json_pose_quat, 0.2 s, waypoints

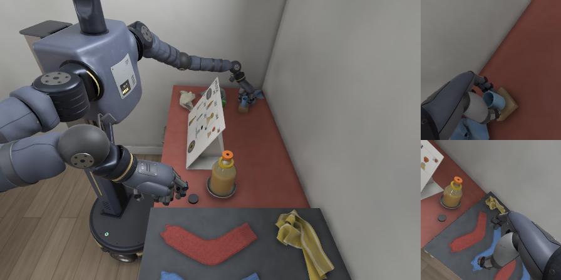R 365 -368 1109, 0 0 -100, 92 38 0, 73, tips 15 3 124, 24 90 126, 6 91 125, -10 40 66, -21 40 59. L 576 553 827, 0 0 -100, -97 22 0, 33, tips 15 -20 125, 23 -68 126, 6 -68 125, -10 -40 66, -22 -39 59. Base. Camera 497 -637 1572, -7 72 -69, 98 17 8
{"right": {"position": [0.365, -0.368, 1.109], "rotation": [0.000, 0.557, 0.831, 0.000], "gripper": 0.073, "thumb": [0.015, 0.003, 0.124], "index": [0.024, 0.090, 0.126], "middle": [0.006, 0.091, 0.125], "ring": [-0.010, 0.040, 0.066], "little": [-0.021, 0.040, 0.059]}, "left": {"position": [0.576, 0.553, 0.827], "rotation": [0.001, -0.623, 0.782, 0.001], "gripper": 0.033, "thumb": [0.015, -0.020, 0.125], "index": [0.023, -0.068, 0.126], "middle": [0.006, -0.068, 0.125], "ring": [-0.010, -0.040, 0.066], "little": [-0.022, -0.039, 0.059]}, "base": [0.000, 0.000, 0.000]}

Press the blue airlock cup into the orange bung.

{"right": {"middle": [0.006, 0.092, 0.125], "little": [-0.022, 0.040, 0.059]}, "left": {"gripper": 0.016, "thumb": [0.015, -0.024, 0.125], "index": [0.023, -0.065, 0.125], "middle": [0.006, -0.065, 0.125], "little": [-0.021, -0.039, 0.059]}}
